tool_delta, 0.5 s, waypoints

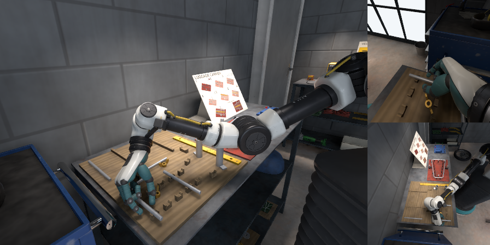R -106 360 370, 40 84 -37, -68 0 -74, 12, tips 15 27 124, 15 66 126, 6 43 74, -10 40 66, -21 39 59. Base. Camera 393, -1 36 93, 100 2 0

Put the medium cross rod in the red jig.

R500500500500500500494t500503501i500494500m500500500r500500500l500500500 B500500500
